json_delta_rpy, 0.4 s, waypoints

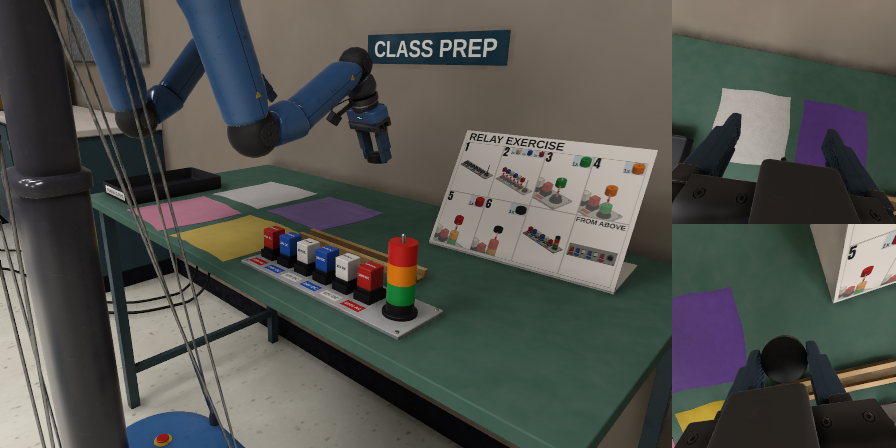R 560 -190 214, 34 -2 -94, -8 -100 0, 49. L 547 260 331, 67 0 -74, -1 -100 0, 94. Base. Camera -362 -992 436, 66 68 -31, 72 -70 1

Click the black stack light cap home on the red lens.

{"right": {"position": {"x": -151.9, "y": -45.4, "z": -6.7}, "rotation": {"roll": 0.0, "pitch": 0.0, "yaw": -8.2}, "grip": 0.51}, "left": {"position": {"x": 0.1, "y": 0.2, "z": 0.0}}, "base": {"forward": 0.0, "left": -0.1, "turn_left": 0.0}}
